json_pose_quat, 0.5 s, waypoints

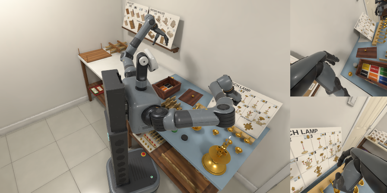R 687 -105 232, 16 21 -97, 75 -66 -2, 8, tips 18 29 108, 25 63 109, 6 44 75, -13 40 67. L 399 548 425, 0 0 -100, -98 20 -1, 96, tips 17 13 122, 29 -106 123, 6 -107 125, -18 -107 121. Base. Camera -199 -719 966, 28 72 -63, 95 -32 5
{"right": {"position": [0.687, -0.105, 0.232], "rotation": [0.062, -0.903, -0.409, -0.114], "gripper": 0.008, "thumb": [0.018, 0.029, 0.108], "index": [0.025, 0.063, 0.109], "middle": [0.006, 0.044, 0.075], "ring": [-0.013, 0.040, 0.067]}, "left": {"position": [0.399, 0.548, 0.425], "rotation": [0.002, -0.633, 0.774, -0.002], "gripper": 0.096, "thumb": [0.017, 0.013, 0.122], "index": [0.029, -0.106, 0.123], "middle": [0.006, -0.107, 0.125], "ring": [-0.018, -0.107, 0.121]}, "base": [0.000, 0.000, 0.000]}

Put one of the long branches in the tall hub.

{"right": {"position": [0.661, -0.085, 0.122], "rotation": [0.031, -0.985, -0.124, -0.118], "gripper": 0.007, "middle": [0.006, 0.044, 0.074], "ring": [-0.013, 0.040, 0.065]}, "left": {"position": [0.399, 0.548, 0.424], "rotation": [0.002, -0.633, 0.774, -0.004]}, "base": [0.000, 0.000, 0.001]}
